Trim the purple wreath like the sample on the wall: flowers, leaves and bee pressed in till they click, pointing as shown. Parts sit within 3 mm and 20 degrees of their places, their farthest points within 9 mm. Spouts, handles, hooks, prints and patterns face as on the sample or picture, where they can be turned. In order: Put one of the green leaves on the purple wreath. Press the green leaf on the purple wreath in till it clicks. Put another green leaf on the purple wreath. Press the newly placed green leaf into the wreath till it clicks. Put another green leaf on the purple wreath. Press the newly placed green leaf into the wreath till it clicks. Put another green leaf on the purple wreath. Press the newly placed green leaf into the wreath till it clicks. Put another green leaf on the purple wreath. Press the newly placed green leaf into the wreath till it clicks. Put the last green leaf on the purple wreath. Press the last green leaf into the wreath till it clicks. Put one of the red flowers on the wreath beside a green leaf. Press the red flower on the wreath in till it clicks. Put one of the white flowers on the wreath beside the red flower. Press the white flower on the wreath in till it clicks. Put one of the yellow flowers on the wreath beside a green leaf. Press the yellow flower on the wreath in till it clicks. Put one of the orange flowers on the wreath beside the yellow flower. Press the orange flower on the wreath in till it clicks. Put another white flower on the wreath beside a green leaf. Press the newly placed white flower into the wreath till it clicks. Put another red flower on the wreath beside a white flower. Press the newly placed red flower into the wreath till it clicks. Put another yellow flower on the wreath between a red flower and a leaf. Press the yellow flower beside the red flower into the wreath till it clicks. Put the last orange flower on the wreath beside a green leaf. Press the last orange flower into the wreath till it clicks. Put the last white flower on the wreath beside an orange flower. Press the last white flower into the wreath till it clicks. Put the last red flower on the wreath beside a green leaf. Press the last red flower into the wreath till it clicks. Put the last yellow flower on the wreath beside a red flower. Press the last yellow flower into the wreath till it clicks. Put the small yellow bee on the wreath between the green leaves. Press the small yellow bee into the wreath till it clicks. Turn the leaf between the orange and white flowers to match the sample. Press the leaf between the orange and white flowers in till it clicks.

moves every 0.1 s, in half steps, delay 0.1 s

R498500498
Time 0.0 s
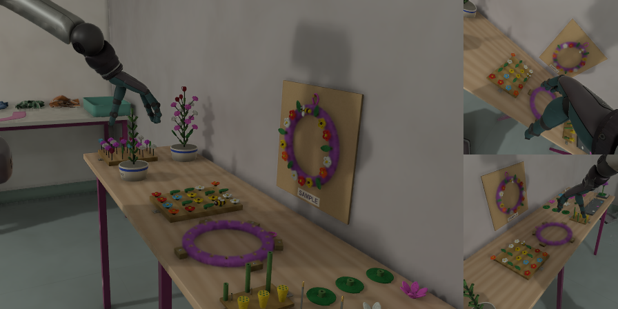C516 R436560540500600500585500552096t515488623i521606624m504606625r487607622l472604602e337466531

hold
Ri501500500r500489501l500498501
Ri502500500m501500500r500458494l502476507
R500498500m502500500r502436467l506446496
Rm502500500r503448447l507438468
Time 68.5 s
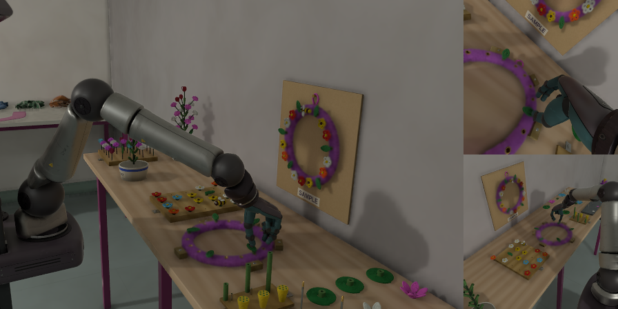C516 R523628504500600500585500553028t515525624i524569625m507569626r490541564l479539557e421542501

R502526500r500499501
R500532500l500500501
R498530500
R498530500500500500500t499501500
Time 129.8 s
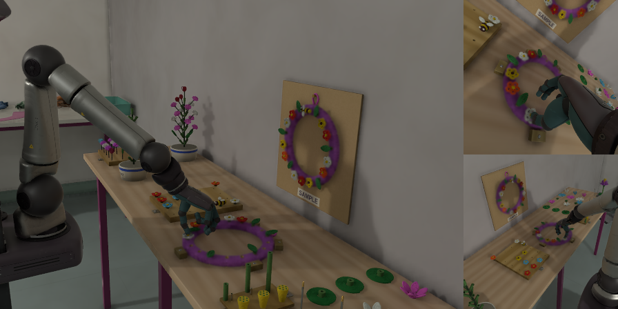C516 R481629519499600499597502525037t516521623i524573625m506572625r490541566l479539560e387525521

R502512506t497501502
R502494506
R502478506t496500502
R502466504502498496500t497499501i500501500m500501500
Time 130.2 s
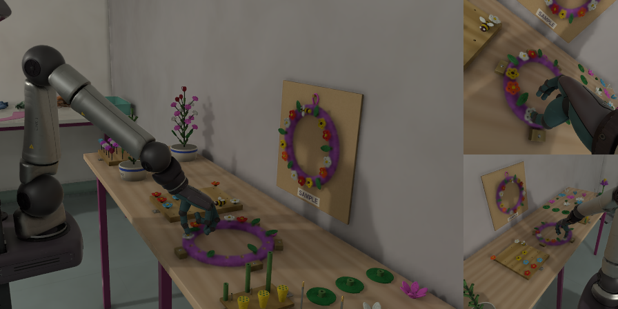C516 R481629519498600499597502525035t516522624i524573625m506572625r490541566l479539560e387525521

R498458516502492496500t499499500
R495460532502484498500t501499499
R491468558500470498500t502499499
R486476580500458500500
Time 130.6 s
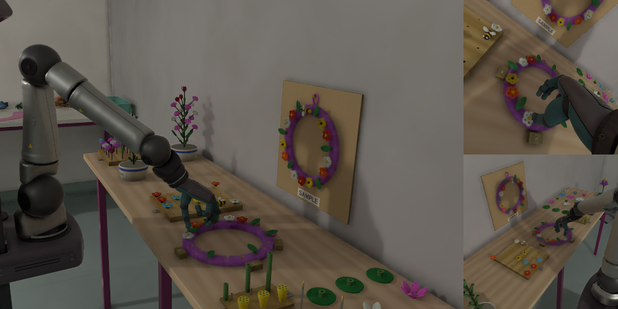C516 R482625521500600500596500527037t513521625i524573625m506573625r490541566l479539560e383524523

R478484602500446500500
R472490613500438500500
R466494621502434500500
R460496623502432500500
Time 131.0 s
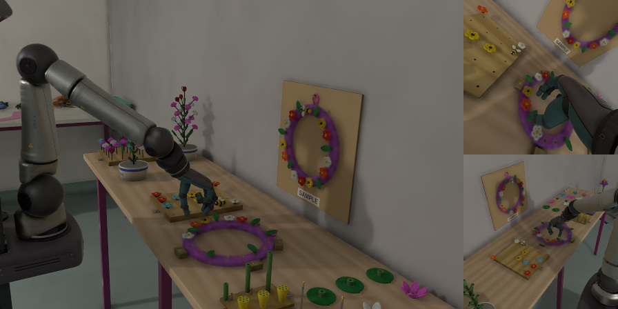C516 R479621536500600499586500552038t515520624i524574625m506573625r490541566l479539560e382524524

R454498623502432500500
R448500621500432500500
R442500619500432500500
R436500615500432500500
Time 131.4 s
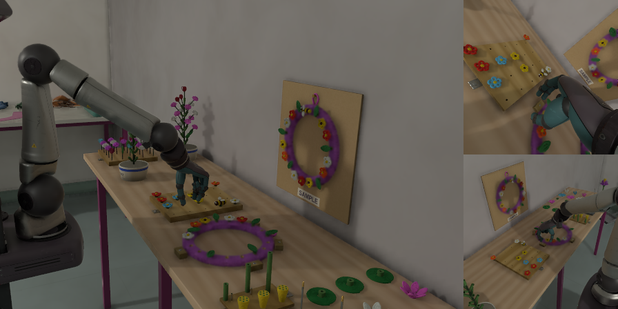C516 R472621555500600500561500579038t515520624i524574625m506573625r490541566l479539560e382524524

R430500613502430500500
R426502611502430500500e522504492
R420504608502430502500
R416506604502432502500
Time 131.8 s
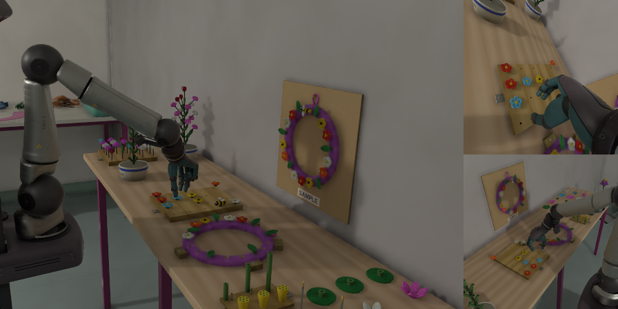C516 R463621571500600499532501595038t515520624i524574625m506573625r490541566l479539560e385524524

R416506596500438500500
R420510586500444500500
R431510569500454500500
R445512551502464500500
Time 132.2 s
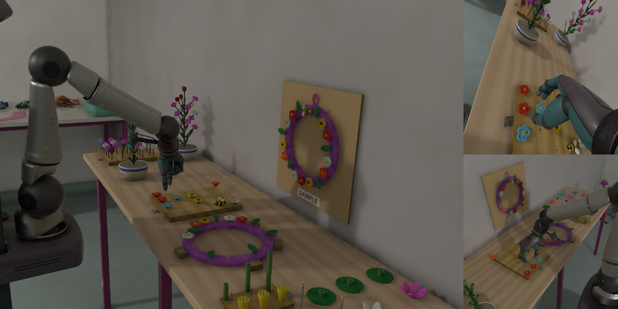C516 R451622587500600500497500600038t515520624i524574625m506573625r490541566l479539560e389525524

R465508531502478500500
R482506516502488500500
hold
R498500500
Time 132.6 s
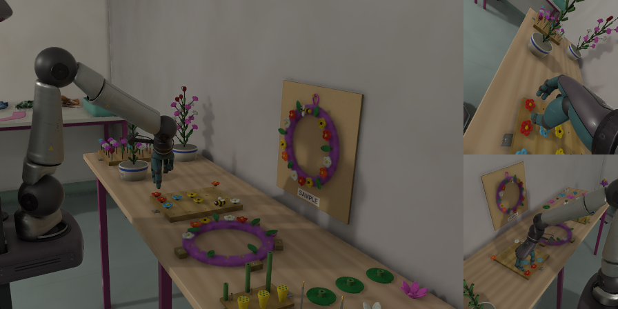C516 R442623596500600500477500597038t515520624i524574625m506573625r490541566l479539560e392526524

hold
hold
R496518502500502500500
R494536504
R492552506500504500500
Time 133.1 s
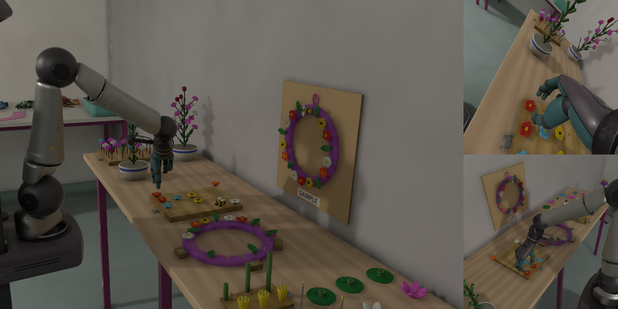C516 R442624596500600500477500597038t515520624i524574625m506573625r490541566l479539560e393526524

R494554504t500505500i500495500m500495500
R496540502
R498524500500502500500t500505500m500495500
R498510498t500505500i500495500m500495500
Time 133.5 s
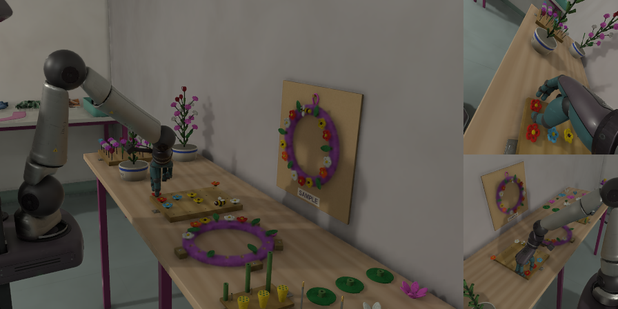C516 R441632597500600500478500598031t515524624i524570625m506570625r490541566l479539560e398527524

Rt500499500m500495500
Rt500499500i500495500m500495500
Rt501505499i500499500m500499500
Rt501514497i499498499m500498499r500500498l500500498
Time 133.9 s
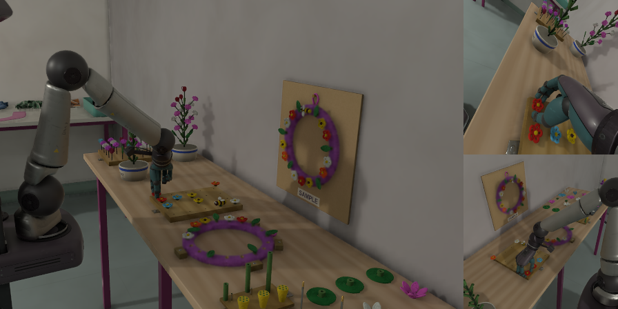C516 R441633597500600500479500598027t515524625i524567625m506566625r490541566l479539560e399528524

Rt502520495i499496498m500496497r500500497l501500497
R500492498t502517496i499493498m500494497
R500482500i499491498m500492497r500500497l501501497
R500466500t501515496r500500497
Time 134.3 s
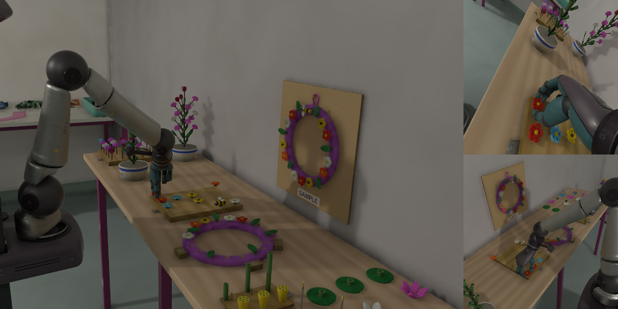C516 R441633597500600500479500598025t515527624i524567625m506566625r490541564l479539558e399528524

R500454498l500500498
R510446486500508500500r500500497l500500498
R525444472500516500500
R543450453500528500500r500501497l500501498
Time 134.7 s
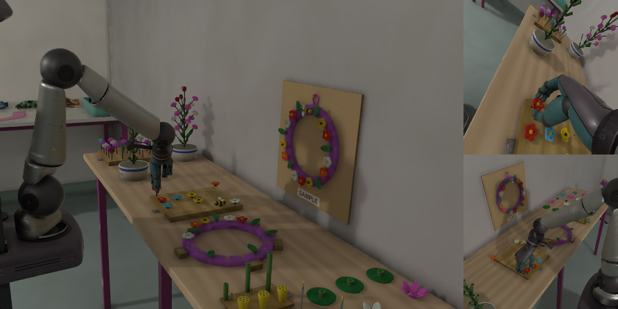C516 R441627597500600500479500598024t515527624i524567625m507566625r490540560l479540555e394526524

R557456435500538500500
R572468415500546500500r500501498l500501498
R578478402500554500500
R580488394500560500500
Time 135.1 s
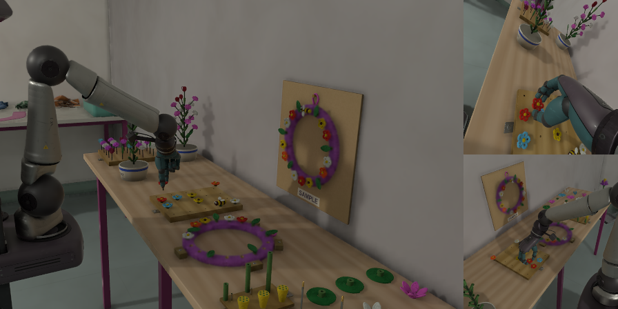C516 R449620588500600500497500600024t515527624i524567625m507566625r490541558l478541553e387525524

R578494388500562500500r499501499l500501499
R572498385500562500500
R566498383500562500500
R560498381500562500500
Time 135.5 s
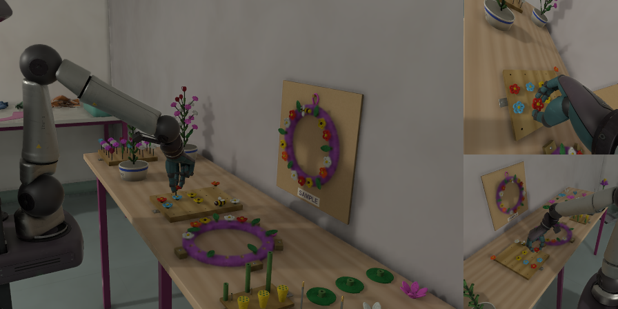C516 R462619572500600500529500596024t515527624i524567625m507566625r490542556l478542551e383524524

R554498379500562500500
R548500377498562500500
R542500375498562500500
R536502373498562500500
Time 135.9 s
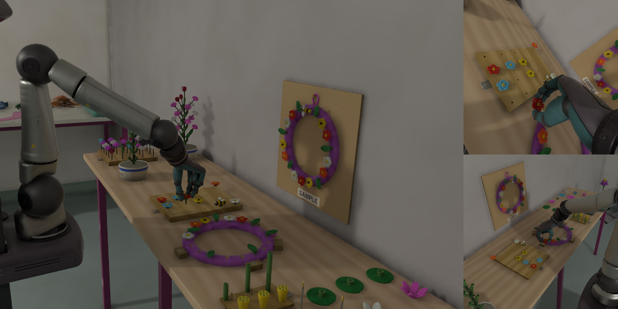C516 R470619555500600501556500583024t515527624i524567625m507566625r490542556l478542551e381524524

R531502371500562498500
R525506368500562498500
R519508370500562498500
R512512376498558500500
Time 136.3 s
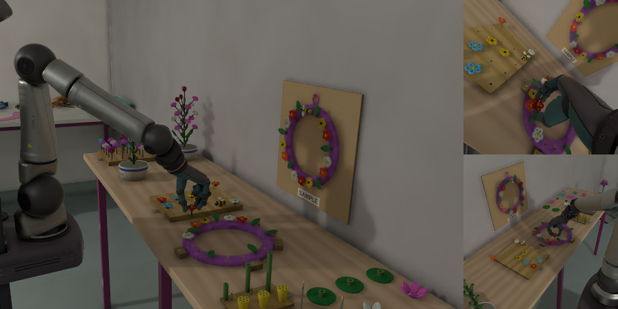C516 R477619533500600501583500556024t515527624i524567625m507566625r490542556l478542551e380524525

R508516386498552500500
R504520406498542500500
R501522428500532500500
R499516454500520500500
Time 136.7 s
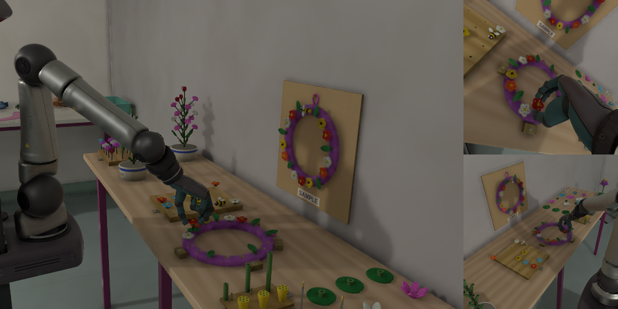C516 R478621515500600500595500530024t515527624i524567625m507566625r490542556l478542551e381524524

hold
hold
hold
hold
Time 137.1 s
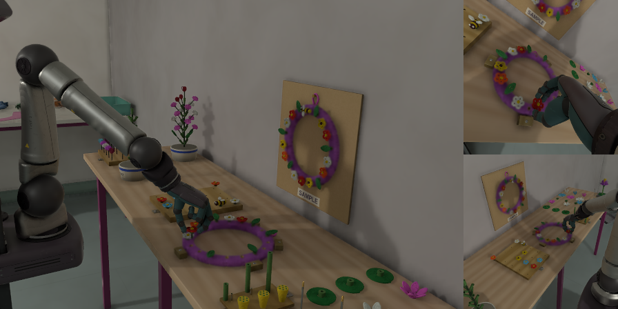C516 R478623509500600500598500521024t515527624i524567625m507566625r490542556l478542551e382524523

R498512500
R498522500
R498528500
R498528500
R498524500
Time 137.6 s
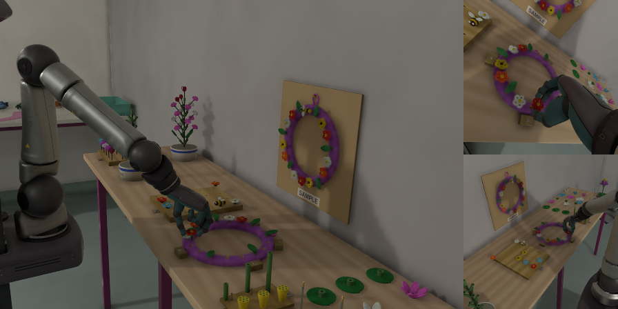C516 R478626509500600500598500521024t515527624i524567625m507566625r490542556l478542551e383525522

R498520500500502500500
R500514498
hold
R500502500
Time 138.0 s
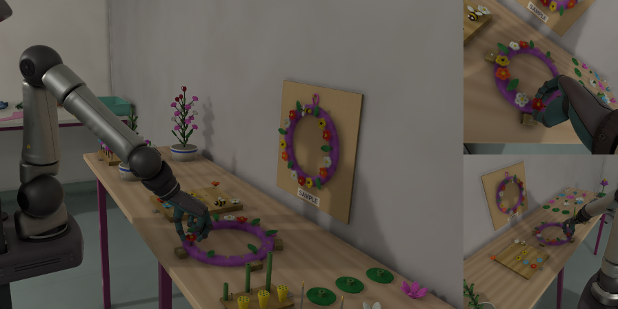C516 R478630509500600500598500521024t515527624i524567625m507566625r490542556l478542551e385525521

hold
hold
R498506500
R498512500t501512497i499494498m499495498
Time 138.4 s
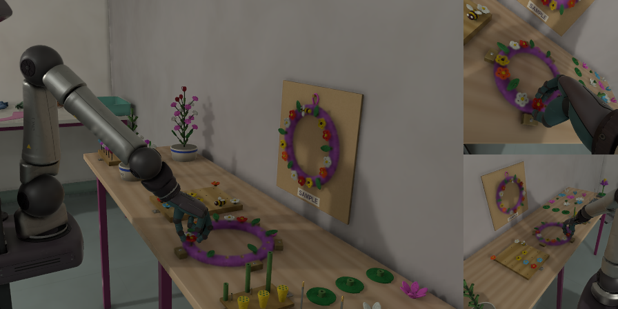C516 R478630509500600500598500521024t515527624i524567625m507566625r490542556l478542551e385525521

R500514500t500504499i500498499m500498499
R500512500t500499500i500501500m500501500e506502486
Rt500497500i500503500m501503500
Rt500495500i500505500m500505500
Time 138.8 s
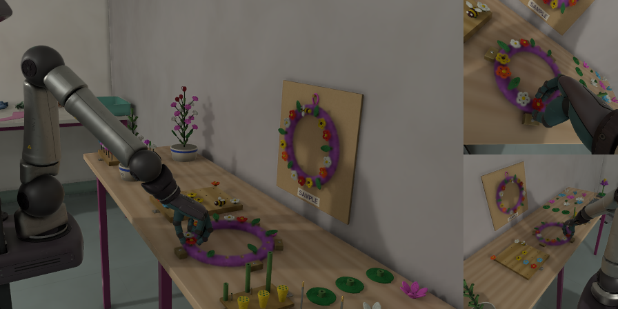C516 R478632509500600500598500521026t515526624i524567625m506566625r490542556l478542551e386525520

R498496498
R498490500m500503500r500499502l500499501
R498478498t500499500m500502500r500499504l501498505
R502472500l500499503
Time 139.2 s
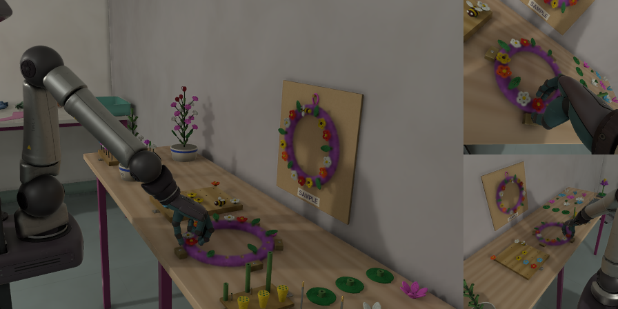C516 R478632509500600500598500521035t515521624i524572625m507571625r490542557l478542551e386525519

R518474504r500499506l501498505
R536482509l501499504
R540494511r500499505
R534504509r500500502
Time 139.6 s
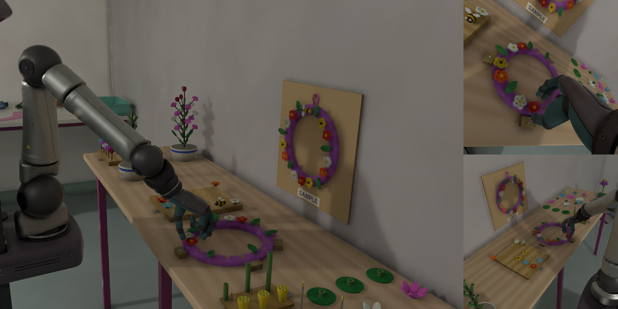C516 R480628509500600500598500520036t515521624i524572625m507572625r490540563l478539557e385525520

R520514504r500500502l500500501
R508522502l500500501
R502528500
R498532500
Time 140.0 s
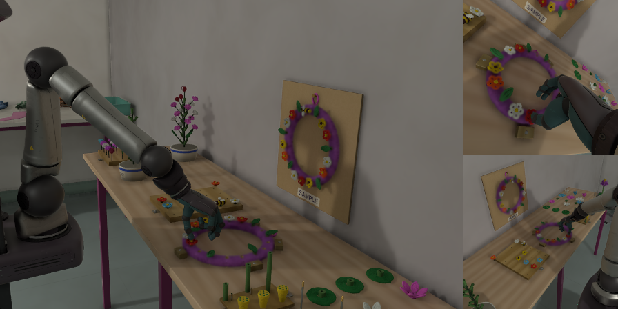C516 R485629510500600500598500520037t514520624i524572625m507573625r490540566l479539559e389526518

R498532502
R498532502
Rt500502501
hold
